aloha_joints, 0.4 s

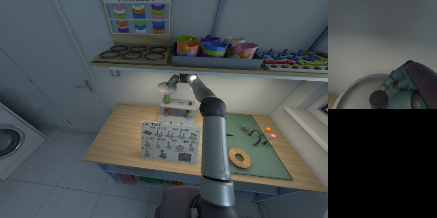R joints 0 62 18 35 26 41 0, 831 214 384, 2 67 -74, 100 4 6, 15, tips 16 26 124, 16 67 125, 6 45 63, -10 43 56, -22 42 51. Torso joints 772. Base. Camera 26 164 863, 72 8 -69, 11 -99 0
[0.001, 1.075, 0.308, 0.609, 0.461, 0.718, -0.001, 0.15, 0.016, 0.026, 0.124, 0.016, 0.067, 0.125, 0.006, 0.045, 0.063, -0.010, 0.043, 0.056, -0.022, 0.042, 0.051, 0.772, 0.000, 0.000, 0.000]

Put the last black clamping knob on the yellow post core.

[-0.028, 1.061, 0.270, 0.613, 0.429, 0.722, 0.028, 0.00, 0.019, 0.056, 0.113, 0.020, 0.038, 0.113, 0.006, 0.045, 0.063, -0.010, 0.043, 0.056, -0.021, 0.041, 0.052, 0.772, 0.000, 0.000, 0.000]
